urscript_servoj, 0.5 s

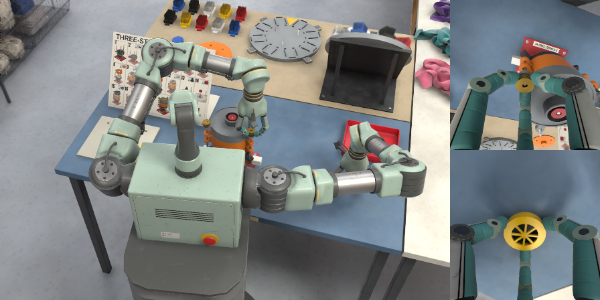R joints 90 80 -112 104 -119 82 -99, 382 -495 815, 0 0 -100, 18 -98 0, 52, tips 0 -35 145, 29 18 145, -29 17 145. L joints 116 -8 -97 91 -94 96 -168, 376 -142 1042, 0 0 -100, -59 81 0, 19, tips 0 17 145, 15 -9 145, -15 -8 145. Torso joints 342. Base. Camera -789 -188 2211, 67 8 -74, 11 -99 0
servoj([1.5771, 1.4014, -1.9495, 1.8092, -2.0730, 1.4236, -1.7317]) # right
rq_move(161) # right
set_thumb([0.000, -0.035, 0.145]) # right
set_index([0.029, 0.018, 0.145]) # right
set_middle([-0.029, 0.017, 0.145]) # right
servoj([2.0162, -0.1339, -1.6977, 1.5835, -1.6346, 1.6687, -2.9324]) # left
rq_move(221) # left
set_thumb([0.000, 0.017, 0.145]) # left
set_index([0.015, -0.009, 0.145]) # left
set_middle([-0.015, -0.008, 0.145]) # left
set_torso([0.342])
set_base([0.000, 0.000, 0.0000])

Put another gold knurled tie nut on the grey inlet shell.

rq_move(187) # right
set_thumb([0.001, -0.017, 0.140]) # right
set_index([0.001, 0.004, 0.133]) # right
set_middle([-0.005, 0.006, 0.134]) # right
servoj([2.0129, -0.1334, -1.6917, 1.5815, -1.6391, 1.6807, -2.4976]) # left
rq_move(212) # left
set_thumb([0.000, 0.021, 0.145]) # left
set_index([0.018, -0.010, 0.146]) # left
set_middle([-0.018, -0.010, 0.145]) # left
set_base([0.000, 0.000, -0.0003])
